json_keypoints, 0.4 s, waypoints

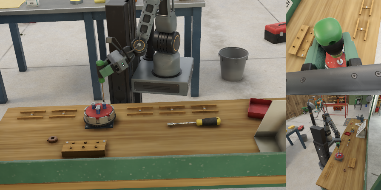R -155 -371 1043, -76 -51 -40, -56 83 2, 33. Base. Camera 357 -1747 1740, -21 84 -49, 98 22 -4
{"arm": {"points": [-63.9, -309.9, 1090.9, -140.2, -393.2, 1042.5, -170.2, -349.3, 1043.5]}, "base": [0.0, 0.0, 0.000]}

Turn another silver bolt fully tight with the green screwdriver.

{"arm": {"points": [-55.2, -324.9, 1085.3, -150.6, -380.8, 1037.5, -159.3, -362.4, 1037.7]}}
